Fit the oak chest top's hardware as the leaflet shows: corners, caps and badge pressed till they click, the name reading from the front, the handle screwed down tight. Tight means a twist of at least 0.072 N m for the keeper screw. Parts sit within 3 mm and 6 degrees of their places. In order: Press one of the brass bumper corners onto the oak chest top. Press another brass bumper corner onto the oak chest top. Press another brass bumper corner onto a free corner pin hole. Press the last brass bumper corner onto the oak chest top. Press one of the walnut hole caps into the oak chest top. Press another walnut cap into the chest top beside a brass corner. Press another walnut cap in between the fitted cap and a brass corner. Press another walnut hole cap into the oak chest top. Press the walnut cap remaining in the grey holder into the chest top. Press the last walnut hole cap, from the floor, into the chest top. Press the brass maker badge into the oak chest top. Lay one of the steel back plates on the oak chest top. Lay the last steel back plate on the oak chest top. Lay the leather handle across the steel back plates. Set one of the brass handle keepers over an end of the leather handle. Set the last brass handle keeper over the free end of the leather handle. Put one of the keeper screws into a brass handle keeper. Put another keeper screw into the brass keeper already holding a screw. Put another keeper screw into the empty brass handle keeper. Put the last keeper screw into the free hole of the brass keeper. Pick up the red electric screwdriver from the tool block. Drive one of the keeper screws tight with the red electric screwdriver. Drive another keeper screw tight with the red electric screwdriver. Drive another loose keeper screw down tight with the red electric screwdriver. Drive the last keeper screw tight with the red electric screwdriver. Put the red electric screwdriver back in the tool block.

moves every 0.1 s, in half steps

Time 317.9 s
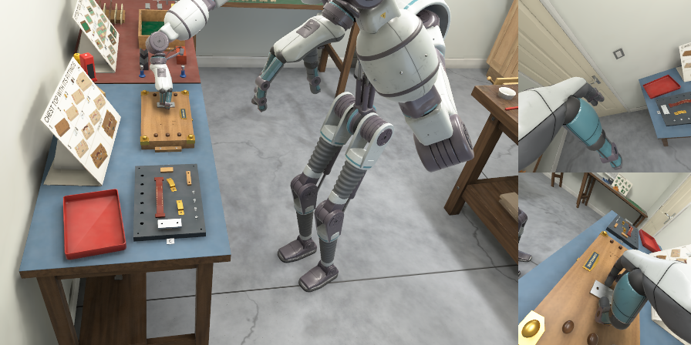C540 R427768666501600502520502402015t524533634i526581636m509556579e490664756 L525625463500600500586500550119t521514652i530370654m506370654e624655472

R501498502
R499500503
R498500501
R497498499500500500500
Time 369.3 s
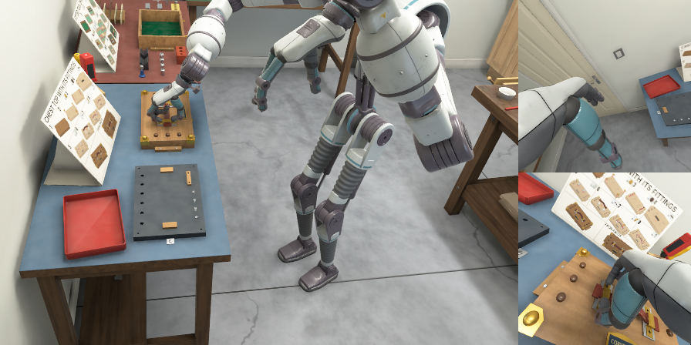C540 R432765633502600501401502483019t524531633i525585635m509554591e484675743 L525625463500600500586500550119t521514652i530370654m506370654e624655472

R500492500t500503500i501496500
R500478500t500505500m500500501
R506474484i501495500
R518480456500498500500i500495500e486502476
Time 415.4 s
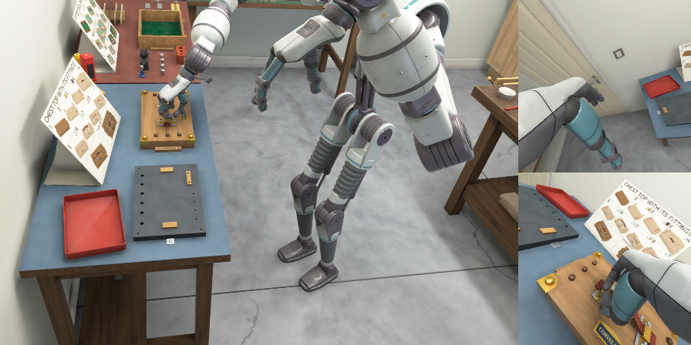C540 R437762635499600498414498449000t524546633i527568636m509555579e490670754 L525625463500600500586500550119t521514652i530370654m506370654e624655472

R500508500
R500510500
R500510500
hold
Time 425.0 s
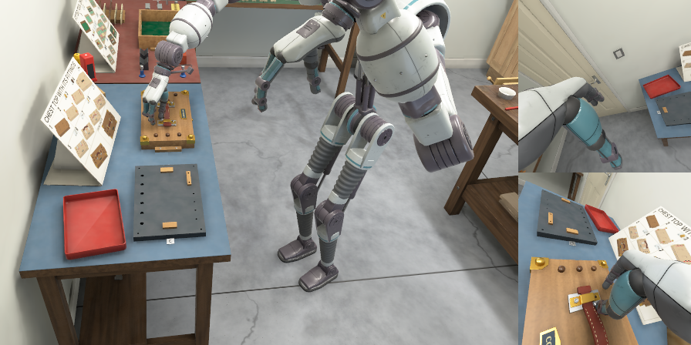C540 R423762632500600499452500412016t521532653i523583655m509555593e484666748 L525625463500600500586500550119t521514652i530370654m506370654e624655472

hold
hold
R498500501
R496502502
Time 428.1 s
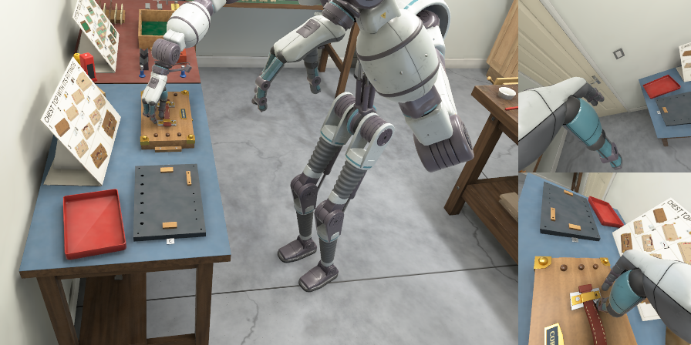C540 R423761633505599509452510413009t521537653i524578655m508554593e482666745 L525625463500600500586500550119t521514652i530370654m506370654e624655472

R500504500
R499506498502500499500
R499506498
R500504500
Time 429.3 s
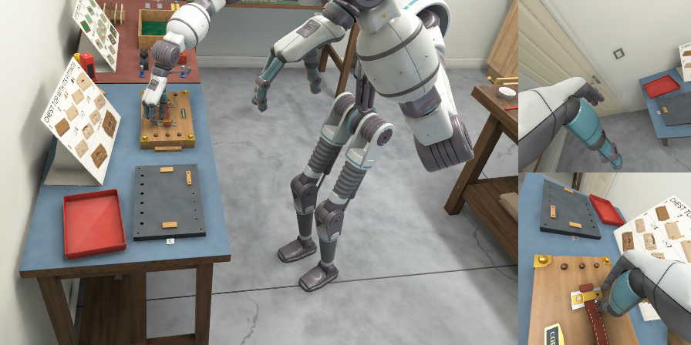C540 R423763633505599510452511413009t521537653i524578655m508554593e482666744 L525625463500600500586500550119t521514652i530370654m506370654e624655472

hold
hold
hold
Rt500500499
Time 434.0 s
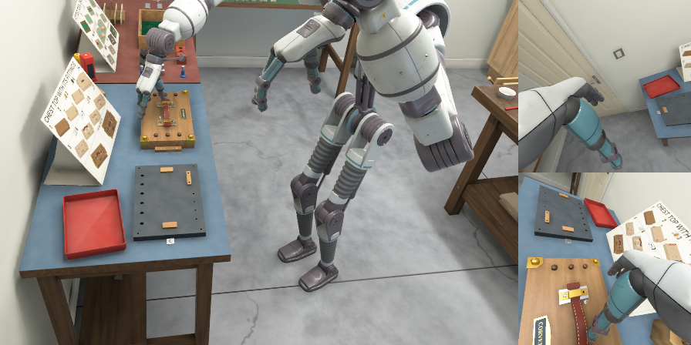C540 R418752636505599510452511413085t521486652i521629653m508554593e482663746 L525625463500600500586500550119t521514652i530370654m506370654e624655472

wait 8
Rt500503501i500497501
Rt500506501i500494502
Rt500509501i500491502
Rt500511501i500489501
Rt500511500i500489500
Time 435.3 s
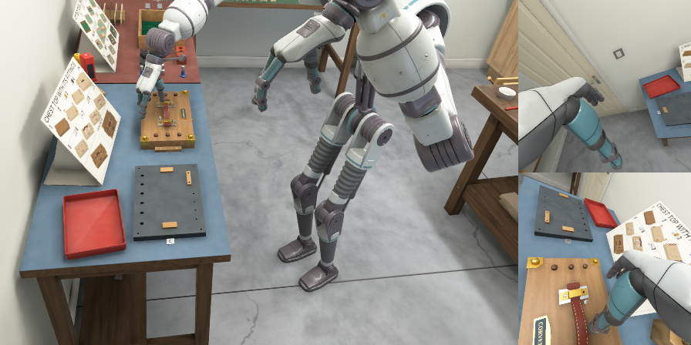C540 R418752636505599510452511413068t521498654i521617655m508554593e482663746 L525625463500600500586500550119t521514652i530370654m506370654e624655472

Rt500511500i500490500
Rt500510500i500491500
Rt500510500i500490500
Rt500502500i500499500m500500499
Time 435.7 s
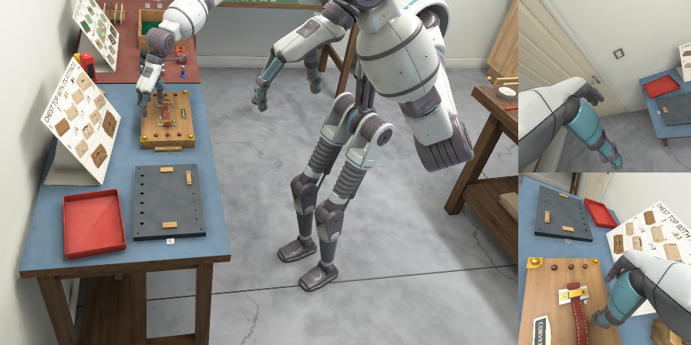C540 R418752637505599510452511413049t521510653i521605655m508554593e482663746 L525625463500600500586500550119t521514652i530370654m506370654e624655472

Rt500506500i500496500m500500497
Rt500499500i500499500m501500500
Rt500503500i500497500m500500501
hold
Rt500505500i500496500m500500498
Rt500501500i500499500m500500501
Rt500502500i500498500m501500500
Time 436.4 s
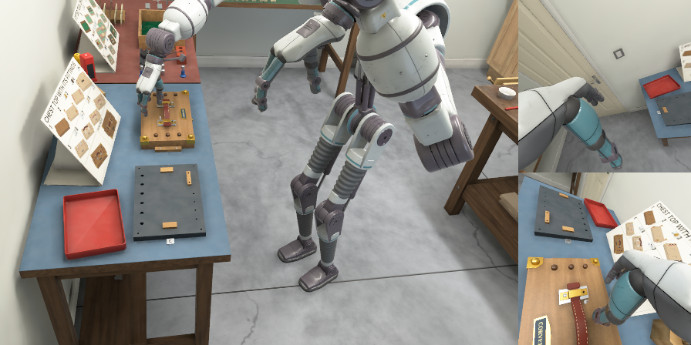C540 R418752636505599510452511413043t522514654i521602655m509554592e482663746 L525625463500600500586500550119t521514652i530370654m506370654e624655472

R501500502497498499500t500500499m500500501
R503500501497494499500t500504500i500496500
R505500502497490499500t500507500i500493500
R505500502497488497500t500510500i501490499
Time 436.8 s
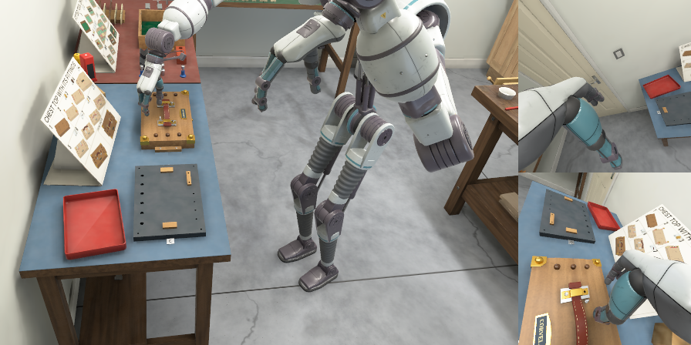C540 R419752637505600508457510410036t522519653i522596655m509554593e483663747 L525625463500600500586500550119t521514652i530370654m506370654e624655472

R505500502495486498500t500511500i501489500
R505500502495486498500t500510500i501489500
R505500502495486498500t500509500i501489500
R505500502495486498500t500509500i501489500
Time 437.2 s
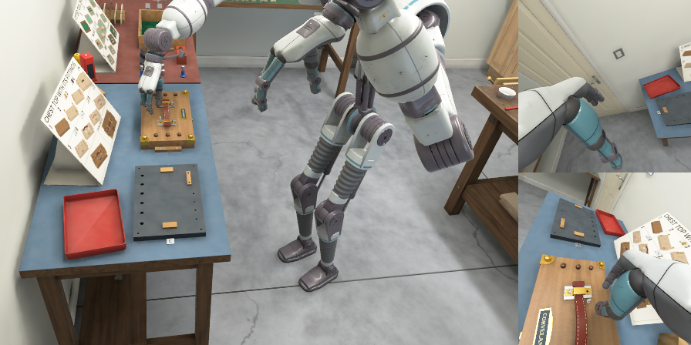C540 R420752637506600505465507407019t522530653i523584655m509554593e483663748 L525625463500600500586500550119t521514652i530370654m506370654e624655472

R505500502497486497500t500510500i501489500
R505500502497486497500t500510500i501495500
R507500501495486498500t500503500i501495500e499498498
R505500502495486498500t500504500i500498500
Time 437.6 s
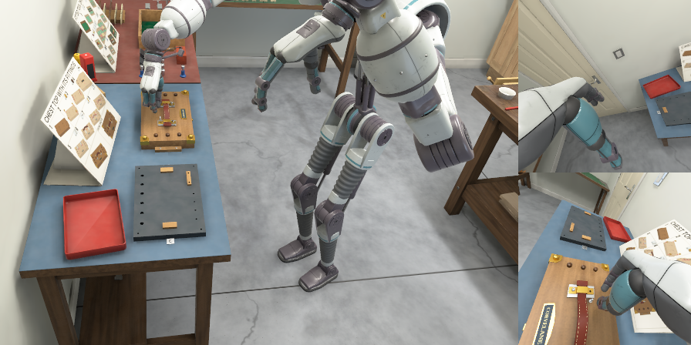C540 R421752637507600503477504403004t522540653i524574655m509554593e483664748 L525625463500600500586500550119t521514652i530370654m506370654e624655472

R505498502495486498500t500501499i500497499
R507502501497486497500t500506498i500494498m500500498
R505502502497486497500t500502500i500500501m500500501
R503500501497486497500t500502500i500499500m499500500
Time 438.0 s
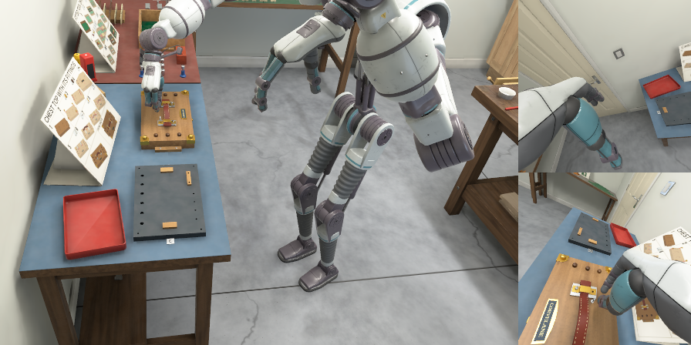C540 R422752638509600500487502401000t522544653i524571655m509554592e483665747 L525625463500600500586500550119t521514652i530370654m506370654e624655472

R503500501495486498500t500504499i500497499m500500498
R504502500495486498500t500498500i500501500m500500501
R503502503497486497500t499499501m500500501
R503502503497486499500
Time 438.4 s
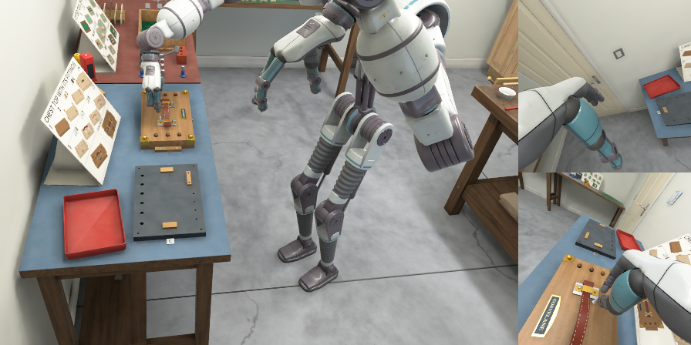C540 R423752638510599498498498400000t521543653i524572655m508554593e483666746 L525625463500600500586500550119t521514652i530370654m506370654e624655472

R503504501497490499500
R505508502
R503508501
R503510501
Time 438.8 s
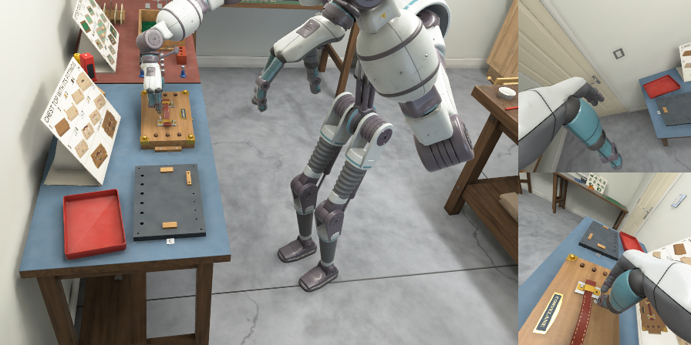C540 R424753638511599498501498400000t521544653i524572655m508554593e483667746 L525625463500600500586500550119t521514652i530370654m506370654e624655472

R500512500
R500512500
R500510500
R502510499
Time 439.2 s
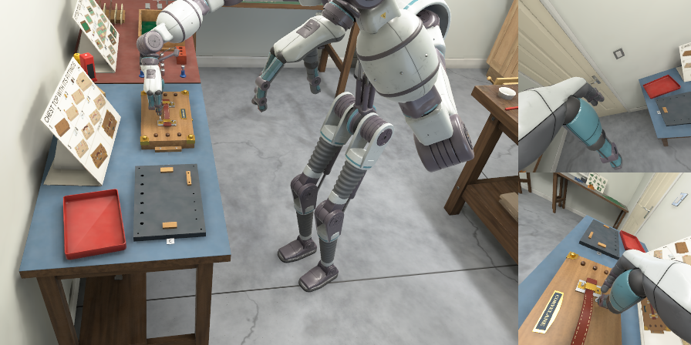C540 R424756638511599498501498400000t521544653i524572655m508554593e483669745 L525625463500600500586500550119t521514652i530370654m506370654e624655472

R502512499
R500512500
R500508500
hold
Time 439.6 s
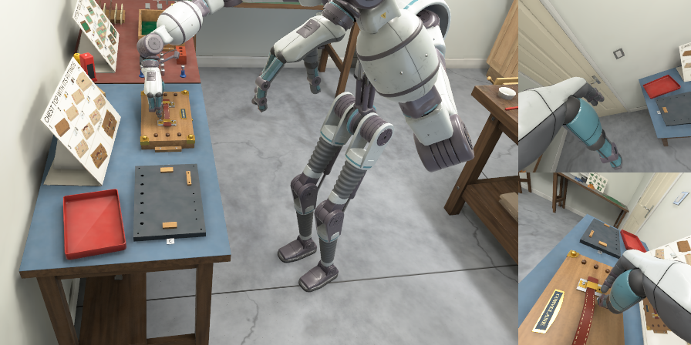C540 R424758638511599498501498400000t521544653i524572655m508554593e483670745 L525625463500600500586500550119t521514652i530370654m506370654e624655472

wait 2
R498504501500498500500
R498508501
R500510500
R500510500e497498497
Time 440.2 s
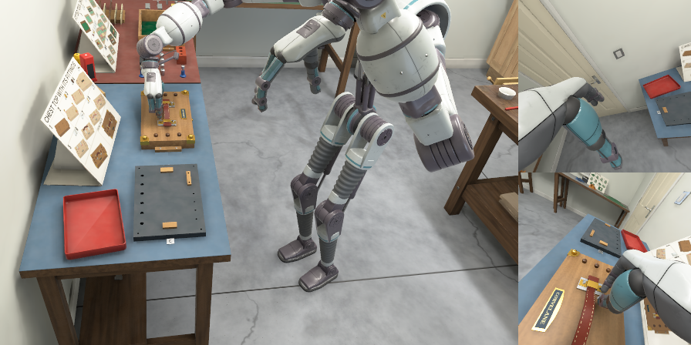C540 R424759638511599498502498400000t521544653i524572655m508554593e483670744 L525625463500600500586500550119t521514652i530370654m506370654e624655472

R500508500
R500506500
R502504499
R500504500
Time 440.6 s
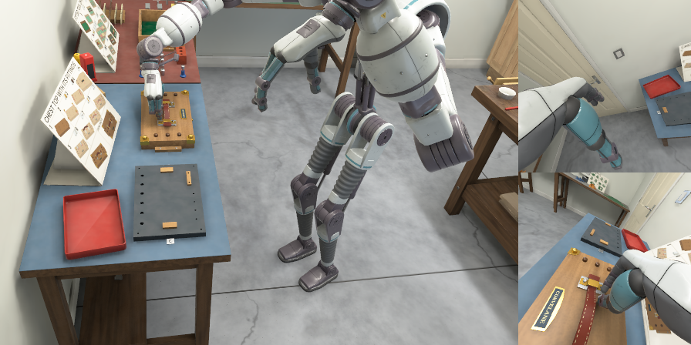C540 R424761638511599498502498400000t521544653i524572655m508554593e483670744 L525625463500600500586500550119t521514652i530370654m506370654e624655472

R500504500
R500504500
R500506500
hold
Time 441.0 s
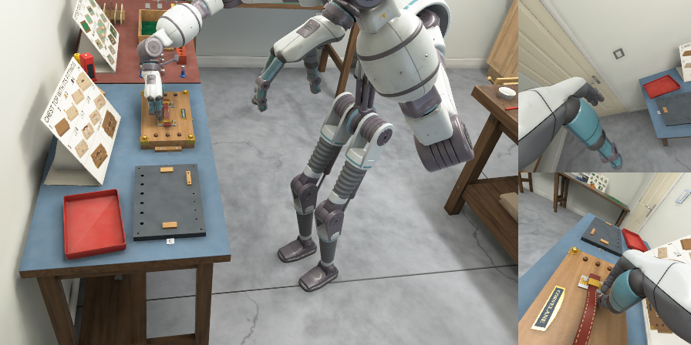C540 R424762638511599498502498400000t521544653i524572655m508554593e483671743 L525625463500600500586500550119t521514652i530370654m506370654e624655472

R500502500
R500500500
hold
hold
Ri499501500
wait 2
Rt500504500i500498500
Rt500506500i500496500
Rt500506500i500495500
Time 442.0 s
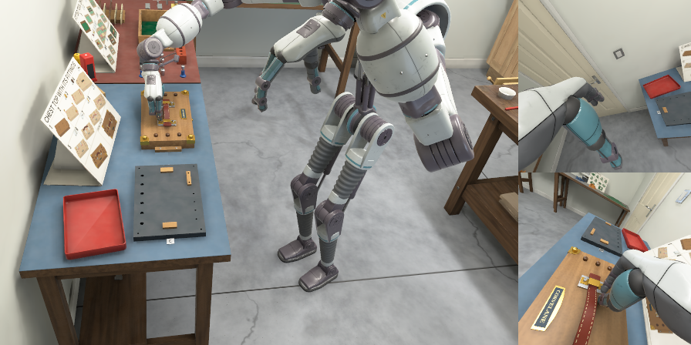C540 R424762638511599498502498400000t521547654i524571655m508554593e483671743 L525625463500600500586500550119t521514652i530370654m506370654e624655472

Rt500505500i500495500
Rt500502499i500498499
Rt501505498i501496498m500500498
R500500500i501496498m501499496
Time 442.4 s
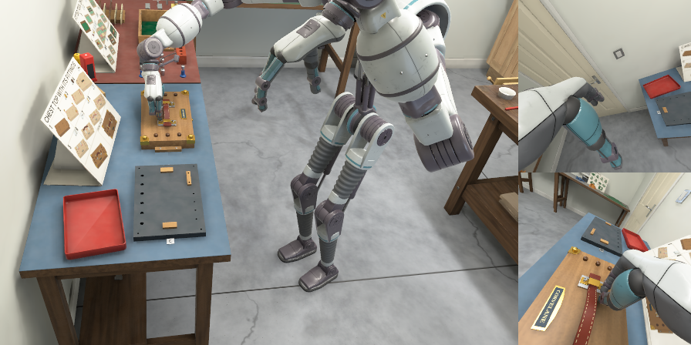C540 R424762638511599498502498400000t521549653i524569655m508554592e483671743 L525625463500600500586500550119t521514652i530370654m506370654e624655472

R499494498t501506498i501495498
R499488498i501495499m500500496
R500480500m500500496
R501478502t501504499m500500496
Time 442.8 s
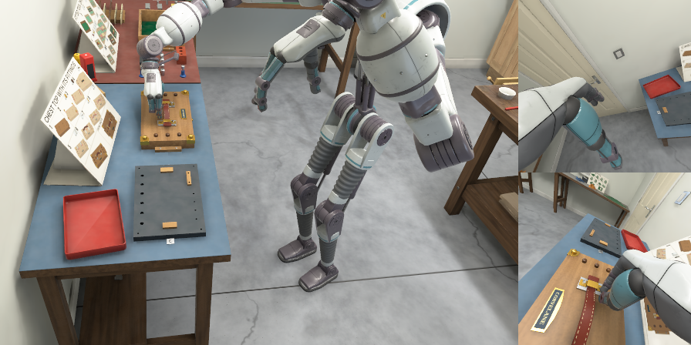C540 R424759638510599498502498400000t521550653i525569655m509554587e483670744 L525625463500600500586500550119t521514652i530370654m506370654e624655472

R501476502
R500482500m500501497
R500490500
hold
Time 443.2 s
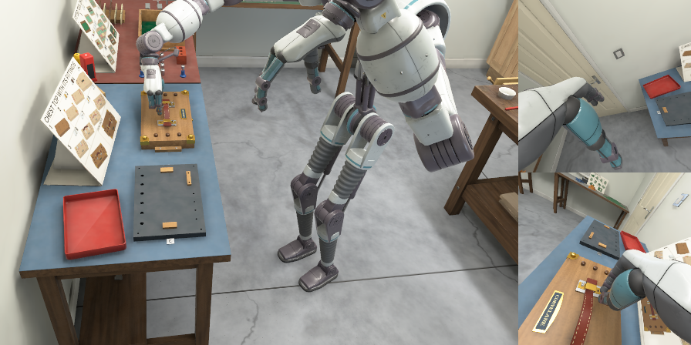C540 R424756638511599498502498400000t521549653i525569655m509555583e483668745 L525625463500600500586500550119t521514652i530370654m506370654e624655472

hold
hold
R490490502
R480484504
R482484503500504506500
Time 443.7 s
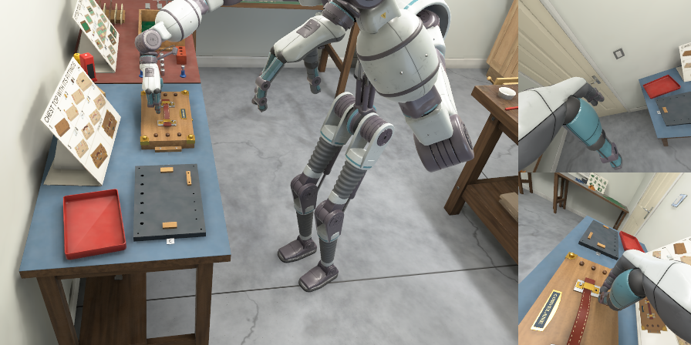C540 R422754639510599498502498400000t521549653i525569655m509555583e483668745 L525625463500600500586500550119t521514652i530370654m506370654e624655472

R491494504503510512500
R495498504506516519500
R500498504505518522500
R502498504506520524500
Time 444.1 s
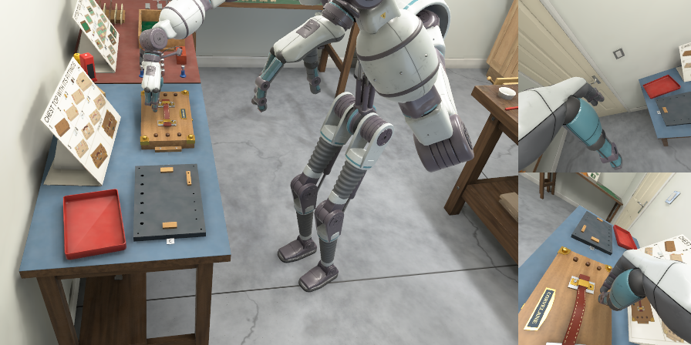C540 R420753639499600501492500400000t521549653i525569655m509555583e485665749 L525625463500600500586500550119t521514652i530370654m506370654e624655472

R501500502506520524500
R499500503506520524500
R499502503506520524500
R499502503506520524500
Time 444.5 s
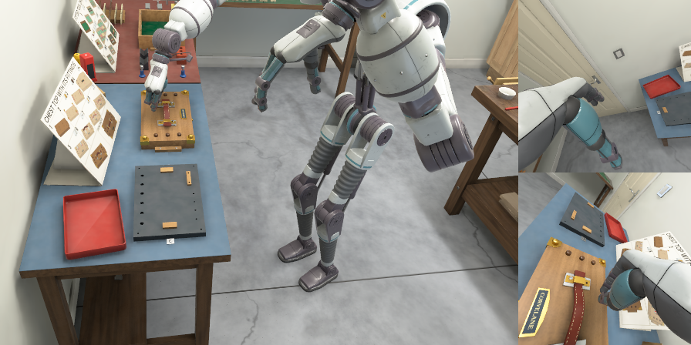C540 R419753640482598506477502403000t521549653i525569655m509555583e487662753 L525625463500600500586500550119t521514652i530370654m506370654e624655472

R501502502506518524500
R501502502504518524500
R499502503506520524500
R499502503506520524500
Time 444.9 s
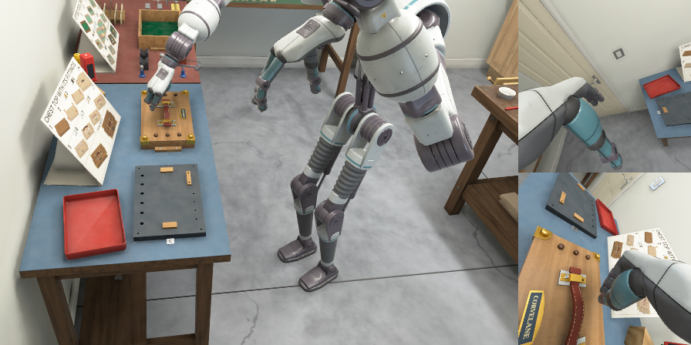C540 R418753641468594513463501407000t521549653i525569655m509555583e489664755 L525625463500600500586500550119t521514652i530370654m506370654e624655472

R498504501506520524500
R499504503506520526500e501522493
R498504501506520526500
R498504501506520524500
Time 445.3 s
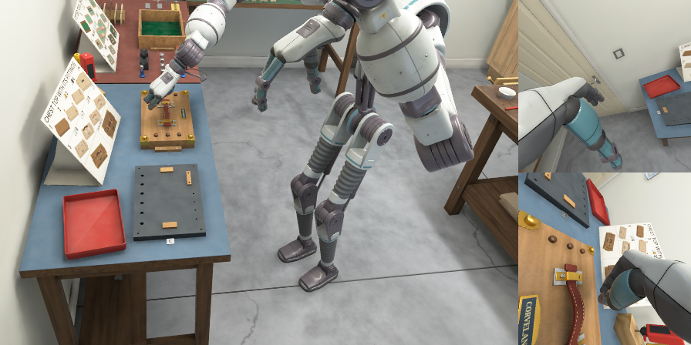C540 R417753642455586522450496413000t521549653i525569655m509555583e490668754 L525625463500600500586500550119t521514652i530370654m506370654e624655472

R499508503507520523500
R499506503508520525500
R500508500508520525500
R500508500507520523500
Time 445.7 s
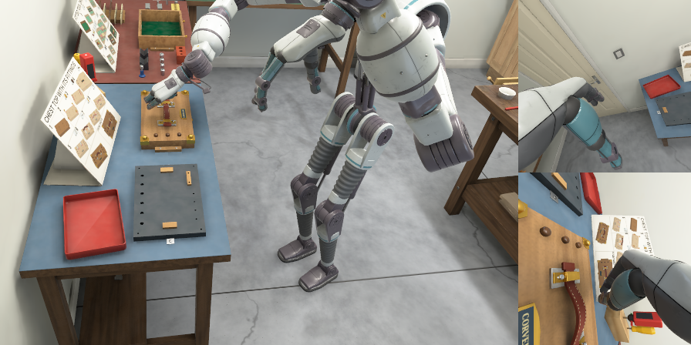C540 R417754642446578531441491420000t521549653i525569655m509555583e489676750 L525625463500600500586500550119t521514652i530370654m506370654e624655472

R498508501507518521500
R497514503504514516500
R494522507
R497528503503502503500
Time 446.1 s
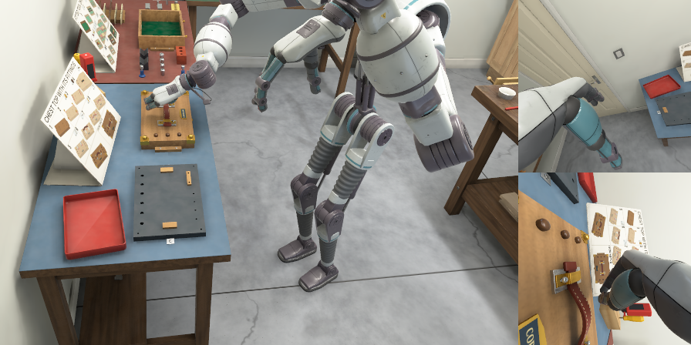C540 R416756643440570540434485427000t521549653i525569655m509555583e489682746 L525625463500600500586500550119t521514652i530370654m506370654e624655472

R499526503
R500518500
R500506500
hold
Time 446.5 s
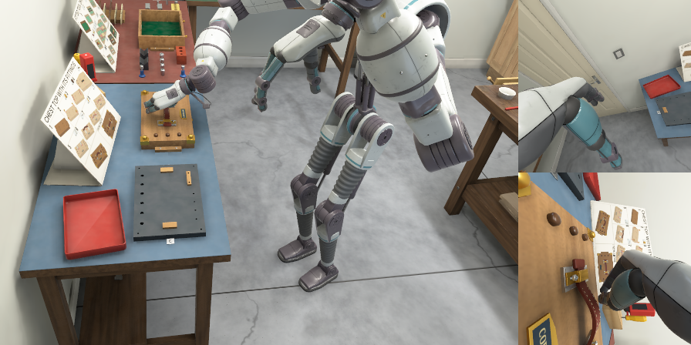C540 R415760643440569541434486427000t521549653i525569655m509555583e490684745 L525625463500600500586500550119t521514652i530370654m506370654e624655472

hold
hold
R498502501501502497500
hold
R499502498501502497500
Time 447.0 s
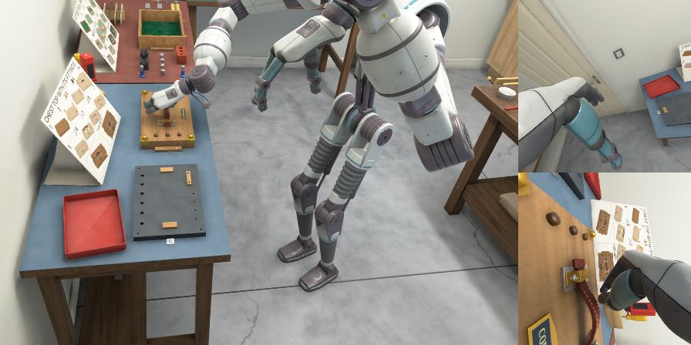C540 R415760643441569542433487427000t521549653i525569655m509555583e489684744 L525625463500600500586500550119t521514652i530370654m506370654e624655472

R499502498503502497500
hold
R498502501501500497500
R500504500503502497500
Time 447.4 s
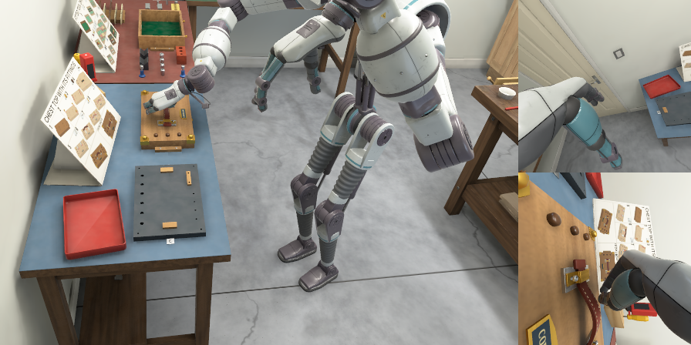C540 R415761643443570543432489427000t521549653i525569655m509555583e489684744 L525625463500600500586500550119t521514652i530370654m506370654e624655472

R498502501503502497500
R499502498
R498502501501500497500
R500502500503502497500
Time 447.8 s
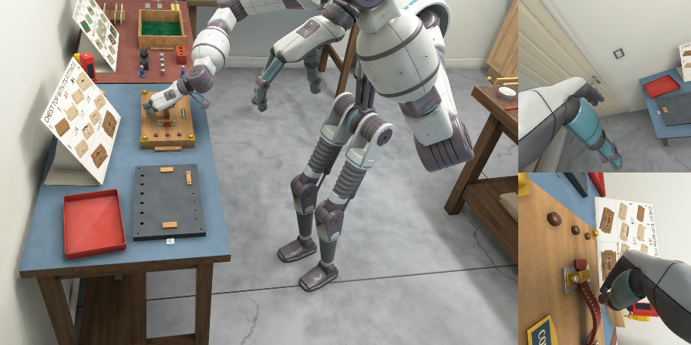C540 R415761643445570544431492428000t521549653i525569655m509555583e488685743 L525625463500600500586500550119t521514652i530370654m506370654e624655472

R500502500503502497500
R499502498
R499504498501500497500
R500504500
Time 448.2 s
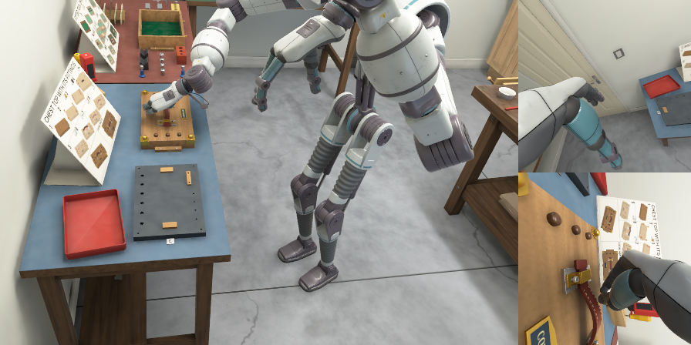C540 R415762643446571546431494428000t521549653i525569655m509555583e488685742 L525625463500600500586500550119t521514652i530370654m506370654e624655472

R500504500502502499500
R500504500
R500506500e497496497
R500506500
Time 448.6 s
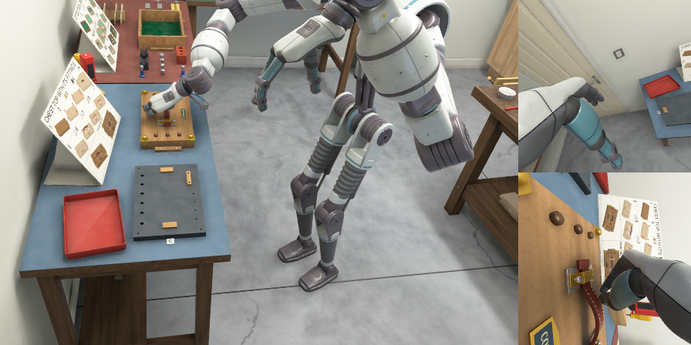C540 R415763643447571547430495429000t521549653i525569655m509555583e487685741 L525625463500600500586500550119t521514652i530370654m506370654e624655472

hold
R500502500
hold
hold
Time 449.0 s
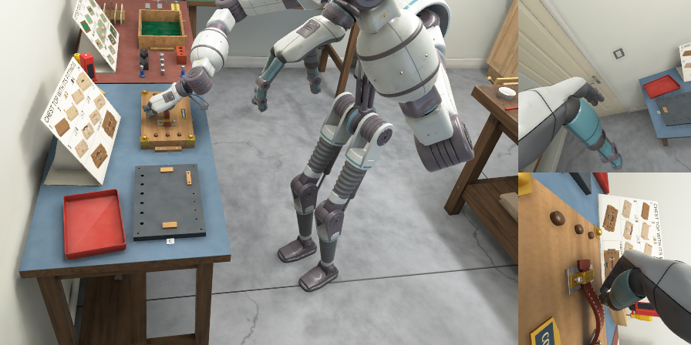C540 R415763643447571547430495429000t521549653i525569655m509555583e487685741 L525625463500600500586500550119t521514652i530370654m506370654e624655472

Rt501502499i500497499
Rt500501500i500499500
Rt500499500i500501500
Ri500501500
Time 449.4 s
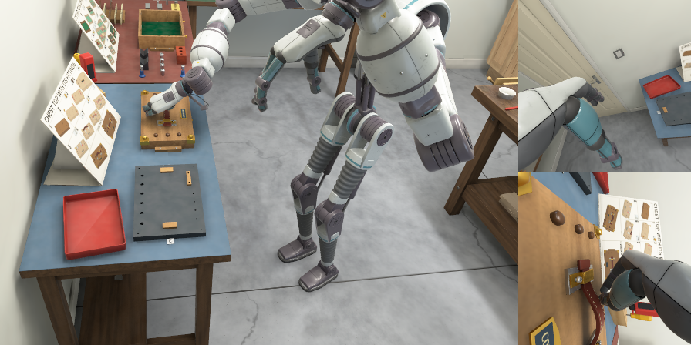C540 R415763643447571547430495429000t521548654i525570655m509555583e487685741 L525625463500600500586500550119t521514652i530370654m506370654e624655472

Rt500499500i500501500
Rt500499500i500502500
Rt500495500i499505500m500500501
Rt500495500m500500505
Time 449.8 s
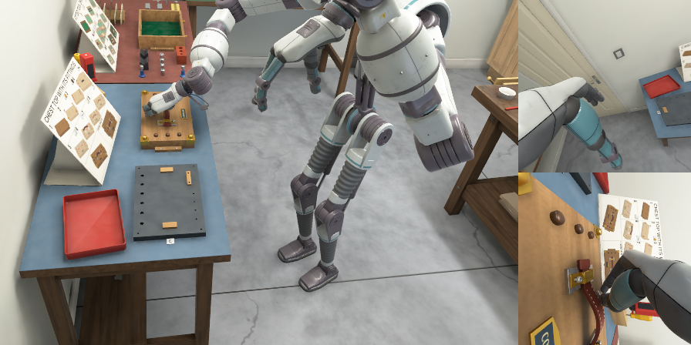C540 R415763643447571547430495429000t521545653i524573655m509555584e487685741 L525625463500600500586500550119t521514652i530370654m506370654e624655472

Ri499503500m500500503
Rm500500503
Rm500500503
hold
